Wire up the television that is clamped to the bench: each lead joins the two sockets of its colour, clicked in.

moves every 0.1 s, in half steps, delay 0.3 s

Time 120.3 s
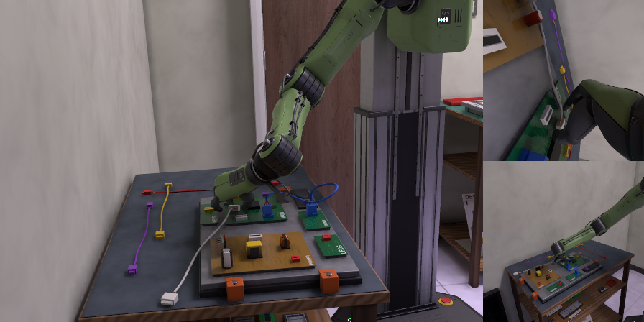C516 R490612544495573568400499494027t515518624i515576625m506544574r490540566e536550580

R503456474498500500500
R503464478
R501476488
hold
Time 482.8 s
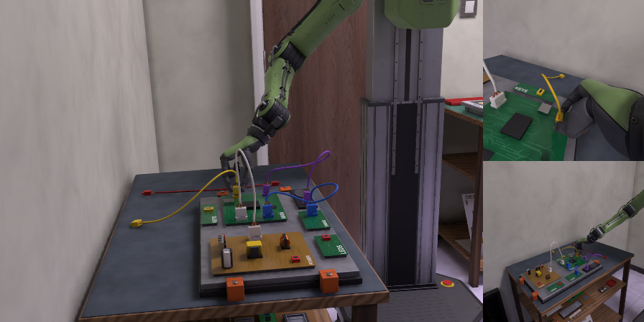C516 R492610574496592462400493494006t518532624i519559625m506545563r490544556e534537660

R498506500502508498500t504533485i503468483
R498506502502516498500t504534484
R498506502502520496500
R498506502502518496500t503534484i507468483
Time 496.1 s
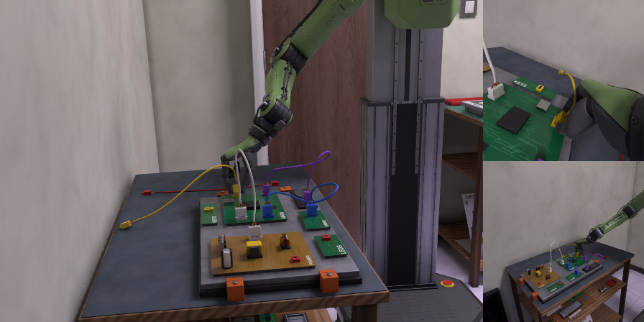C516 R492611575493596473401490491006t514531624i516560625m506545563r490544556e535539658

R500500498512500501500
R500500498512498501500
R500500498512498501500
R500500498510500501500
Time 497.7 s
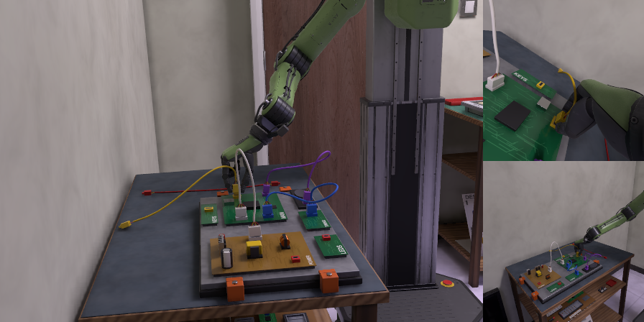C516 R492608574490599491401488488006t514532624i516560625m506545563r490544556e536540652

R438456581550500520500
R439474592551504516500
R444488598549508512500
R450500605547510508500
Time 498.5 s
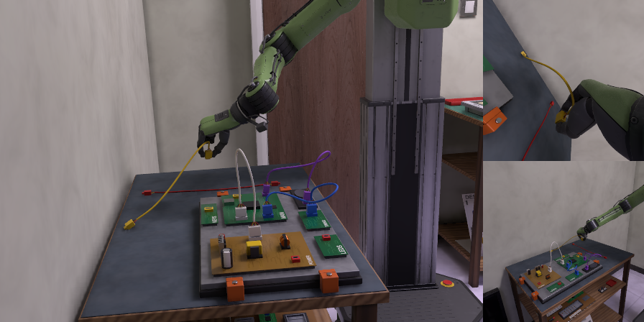C516 R471593608471583547404479480005t514532624i518560626m506545563r490544556e527529657

R477526610537506494500
R484518587529506495500
R491510559519504496500
R497506528510502497500
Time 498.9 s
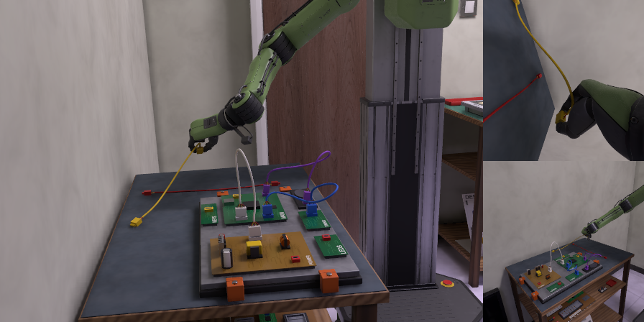C516 R465597632478566572403487481005t514532624i518560626m506545563r490544556e527530661

R499502510
hold
hold
hold
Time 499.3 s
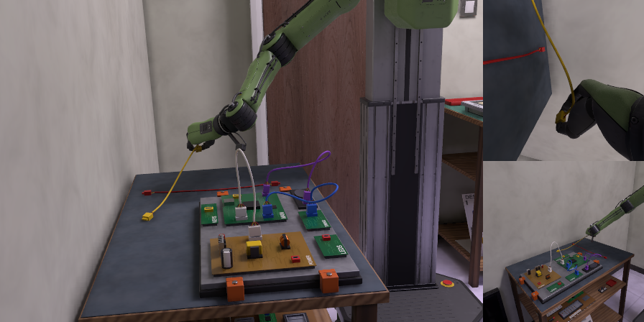C516 R463599643481557580402492482005t514532624i518560626m506545563r490544556e528530662

hold
R502504500
R502516500e500516502
R500532500e500534500
R500548498e500546498
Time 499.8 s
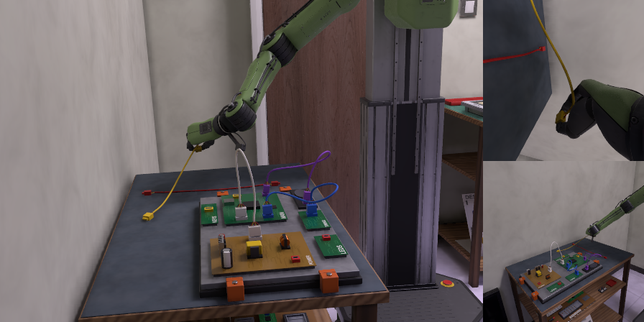C516 R463599643481557580402492482005t514532624i518560626m506545563r490544556e528530662

R498558496e502550496
R500558498e502550498
R500552500e502548500
R500548500e500546500
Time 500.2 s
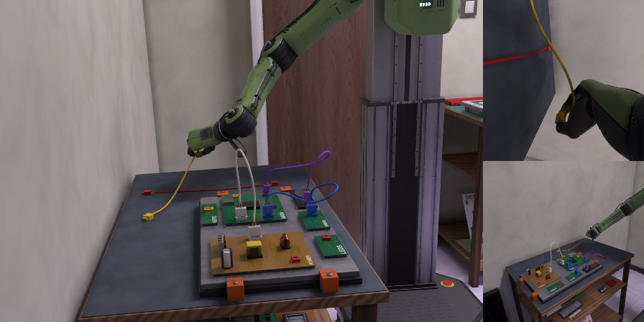C516 R463607643481558580402492482005t514532624i518560626m506545563r490544556e528539662

R500544498e500544502
R500534498e496540504
hold
hold
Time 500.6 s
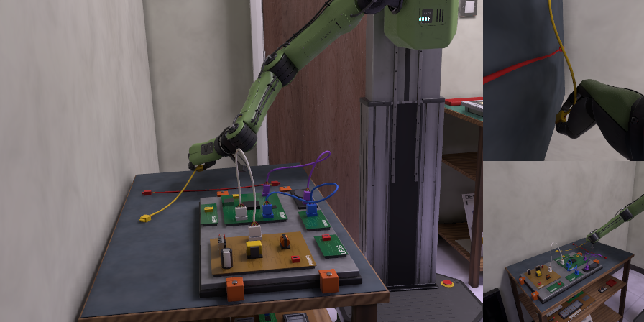C516 R463618643481558579402493482005t514532624i518560626m506545563r490544556e528549662

hold
hold
hold
Rt503516495i501483494
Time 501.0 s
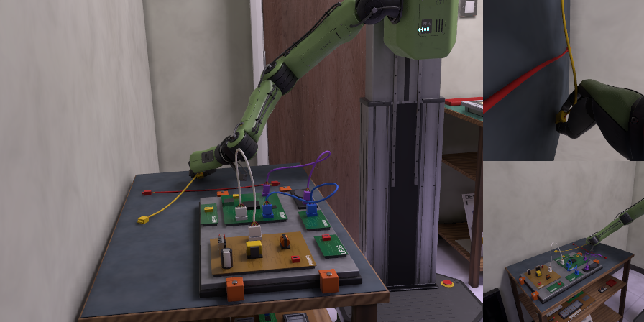C516 R463621643481557580402492482005t513532624i518560626m506545563r490544556e528552662

Rt501506498i500494498
Rt500499500i500501500
Rt500498500i500502500
Rt500497500i500503500
Rt500496500i500504500
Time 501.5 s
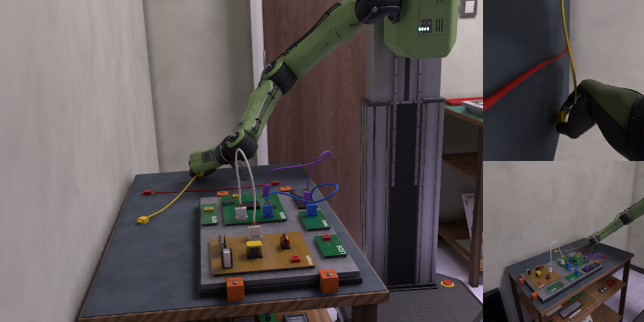C516 R463621643481557580402492482006t513532624i518560626m506545563r490544556e528552662

Rt501491500i499510500m500499505r500498504
Ri498509500m500499506r500499505
Rm500500506r500499505
Rt501498500i498502500m500500506r500499505
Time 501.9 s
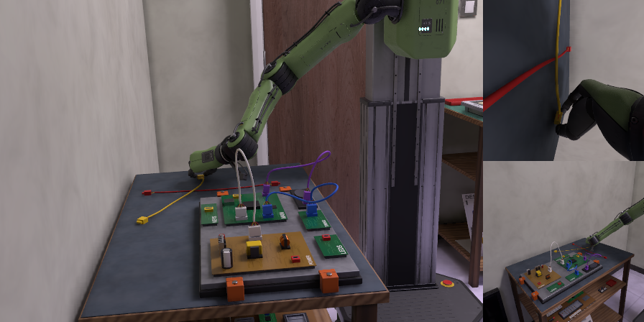C516 R463621643481557580402492482013t513527624i518565626m506545563r490543556e528552662

Rt501500500m500499505r500499504
Rr500499504
Rm500500502r500499502
R502498498
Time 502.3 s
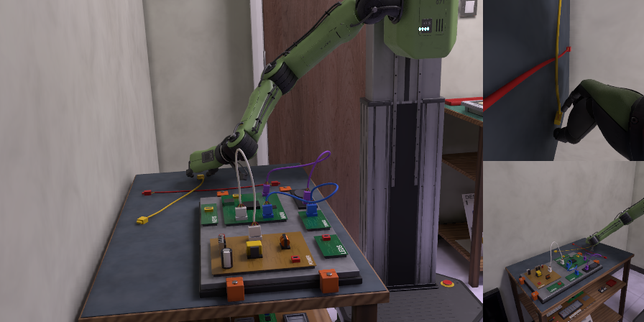C516 R463621643481557580402492482023t514521624i516573626m506544570r490542562e528552662

R503494494
R504486486502500500500
R507476479
R507470473504500500500
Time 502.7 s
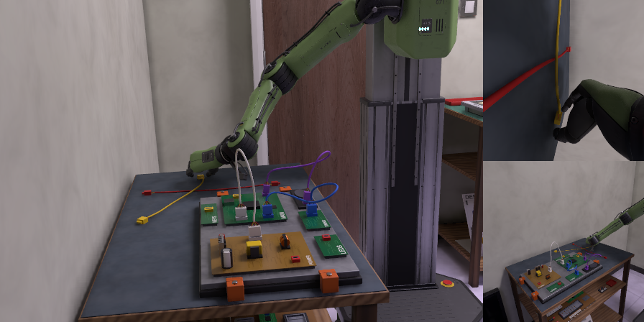C516 R463620643481557580402492482022t515521624i515573626m506544574r490540566e528552662

R510466469
R507470473502500500500
R506478481
R503488492
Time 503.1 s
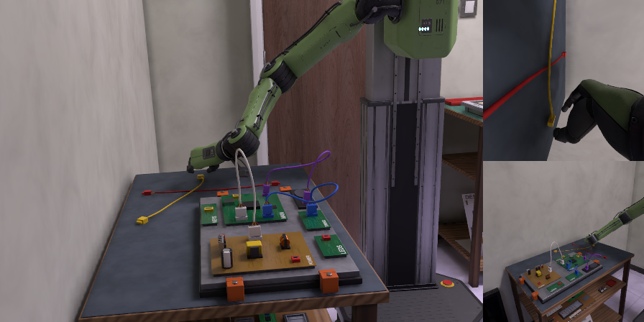C516 R464615637481555581402492482022t515521624i515573626m506544574r490540566e527550660

hold
R500498500500500500500
hold
R502500500
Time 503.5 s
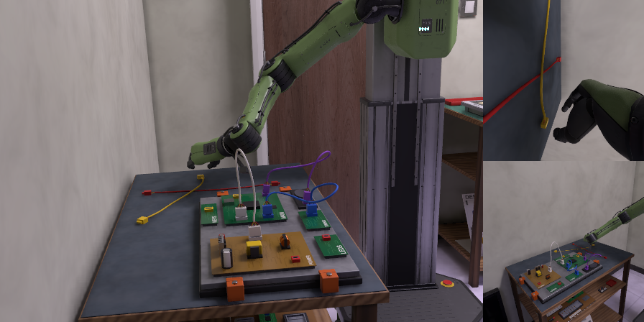C516 R465612635480555581402492482022t515521624i515573626m506544574r490540566e526550659

R499508506505496494500
R499518512509490491500
R496528518507490491500
R496532520503494492500
R496530520
R496526518498500498500
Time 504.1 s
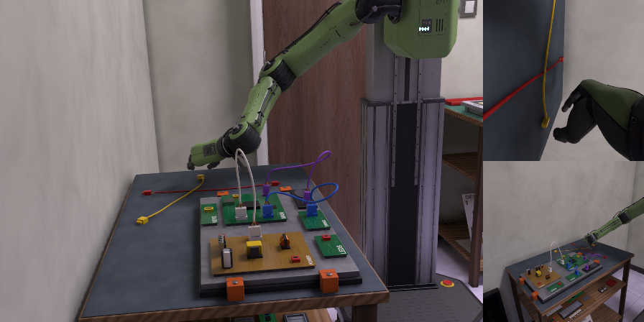C516 R465613636480553582402496479022t515521624i515573626m506544574r490540566e526550659

R496520514498500498500
R499516510
R499510506498500500500
hold
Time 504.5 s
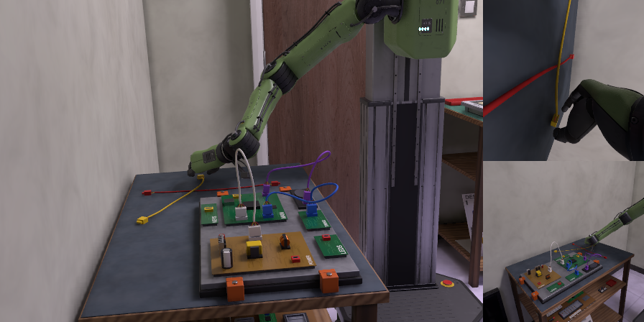C516 R464620640480553582403500476022t515521624i515573626m506544574r490540566e528552661

R500502502
hold
hold
hold
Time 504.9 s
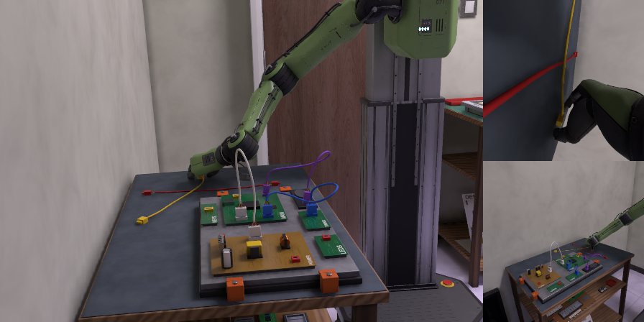C516 R464622641480554582403500476022t515521624i515573626m506544574r490540566e528552661

Rt500504500i499493499
hold
Rt500504500i500494500
Rt500504500i500496500
Ri500495500
Rt500504500i501495500
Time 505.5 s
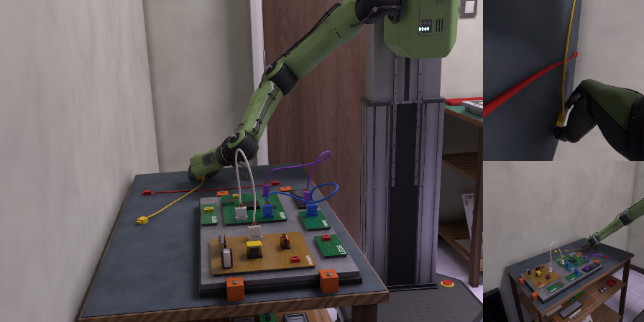C516 R464622642480554582403500476016t515524624i515567625m506544574r490540566e528552661

Rt500504500i501495500
Rt500504500i501495500
Rt500499500i500499500
Rt501506498i501493497m500500499r500500499
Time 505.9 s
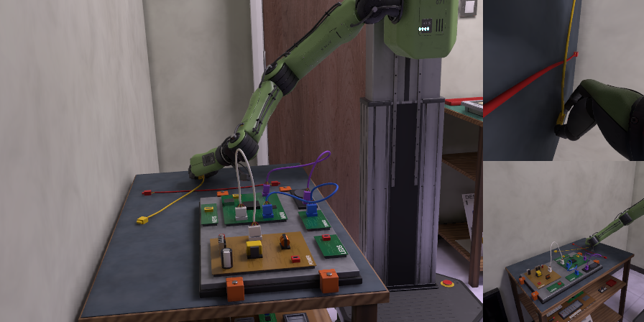C516 R464622642480554582403500476009t515529624i515562626m506544574r490540566e528552661

Rt501514496i502486495m500500497r500500497
Rt502520494i503482493
Rm500500497r500500497
Rt502519494i503482493m500500497r500500497
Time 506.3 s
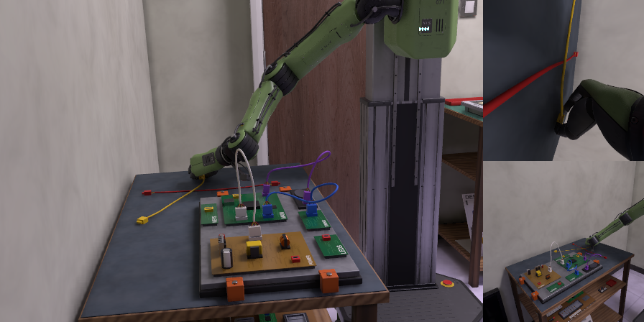C516 R464622641480554582403500476007t515529624i516560625m506544574r490540565e528552661

Rm500500497
Rm500500497r500500497
hold
Rm500500497r500501497
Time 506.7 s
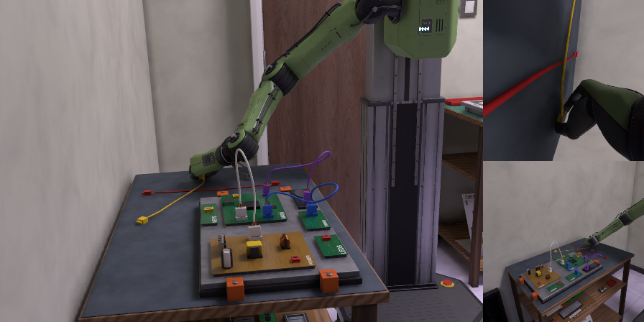C516 R464622641480554582403500476006t515531624i516559625m506544570r490540562e528552661

hold
Rm500500497r500501498
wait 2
R500496500m500501498r500502499
R500486500e500488500
R500470500e500470500
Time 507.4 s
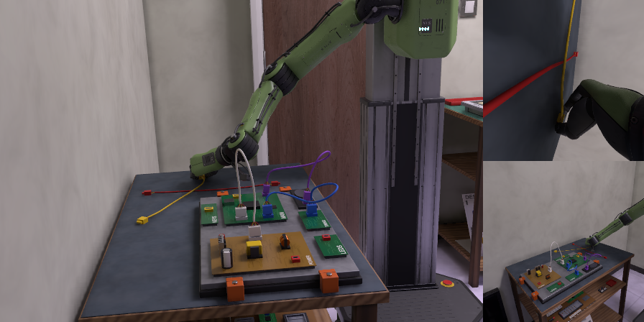C516 R464622641480554582403500476006t515531624i516559625m507544564r490542556e528552661

R502454500e500456500
R502444500e498450502
R502440502e496448504
R500444502e498450502
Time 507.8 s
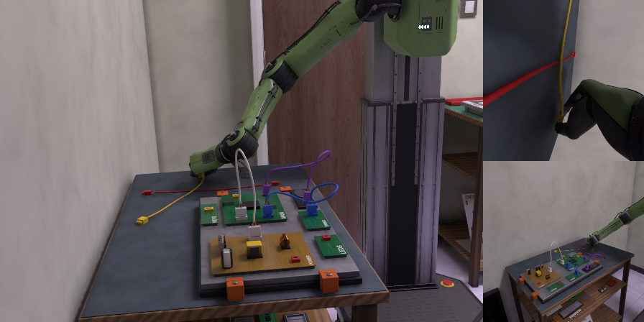C516 R463618641480554582403500476006t515531624i516559625m507545562r490543556e528547661

R500448502e498452500
R500452502e500454500
R502452502e500454500
R502458502e502456500
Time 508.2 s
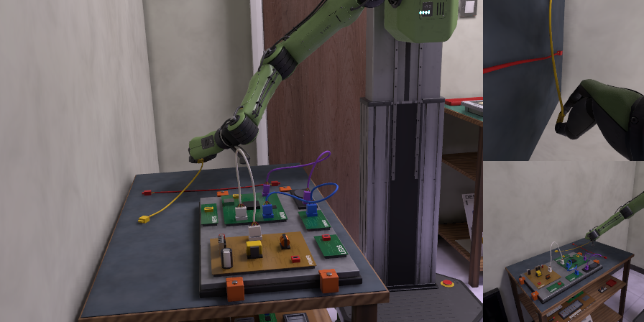C516 R464607641479553582403499476006t515531624i516559625m507545562r490543555e528539661

R502470500e502464498
R500486500
hold
hold
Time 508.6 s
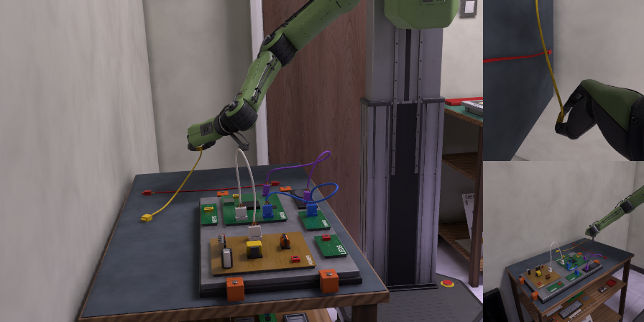C516 R464597642480554582403500476006t515531624i516559625m507545562r490543555e528528661

hold
hold
R500496500493510507500t503522492i503480492
R498492500484522514500t503524491i503478491
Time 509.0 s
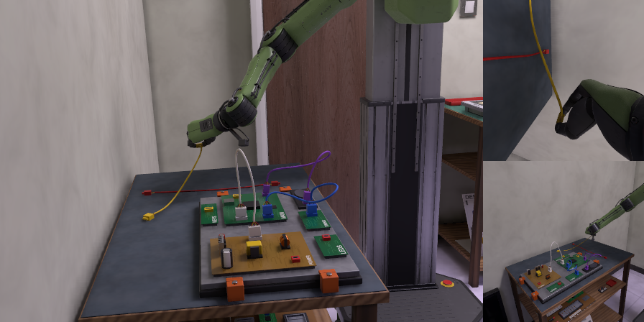C516 R463596642480554582403500476006t515531624i516559625m507545562r490543555e528527661

R494488497473538527500i504477490
R494484495463550538500
R497482492459556544500t507522492i496476489
R502484486458556546500t509522492i500476489
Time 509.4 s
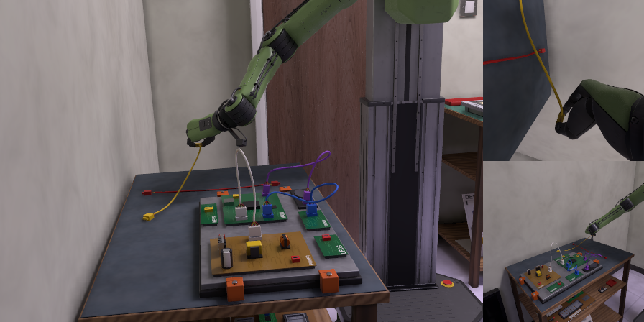C516 R463596641484559579401492487005t514532623i523559626m507545562r490543555e528528658

R507486477456554549500
R514488467454550551500
R522492452452546551500i504478490
R530496435448540550500
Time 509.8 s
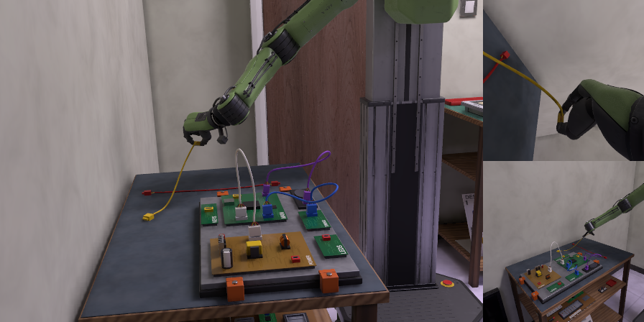C516 R463594639492574566409467525006t514532624i517559625m507545562r490543555e529528652

R542500414444530548500t501524491i503477490
R554502402441520543500
R563502394440506533500
R567502395443490524500
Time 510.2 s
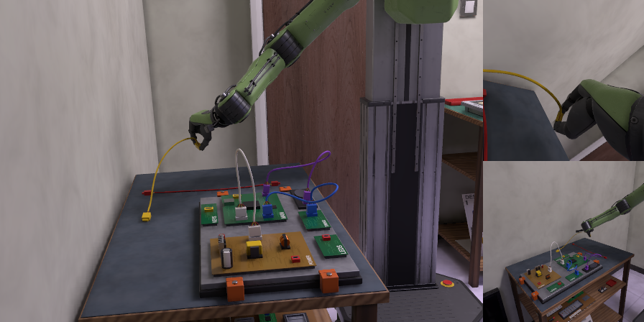C516 R467593626477589538443456569006t517531624i522559625m507545562r490543556e532531645

R568502397447470510500
R566502403454452501500
R555506412466436494500
R539510422477424491500
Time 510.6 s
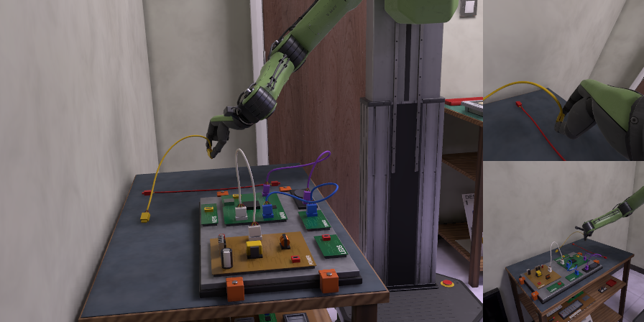C516 R479593603458591500451477584006t517531624i516559625m507545562r490543556e535535649

R524514432489416495500
R515518441496414498500
R510524451504412500500
R506532462506420503500
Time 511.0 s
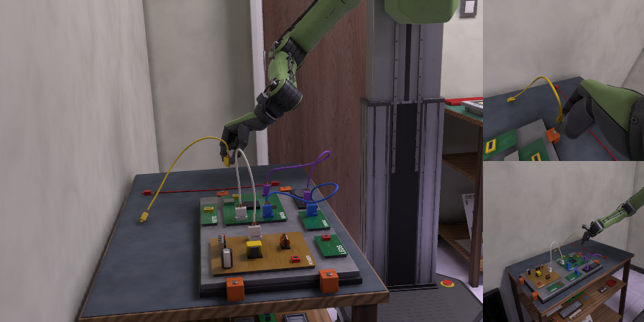C516 R490594584470588463417496556006t517531624i516559625m507545562r490543556e533533659

R503540478504444502500
R499542492502470498500
R498528500
hold
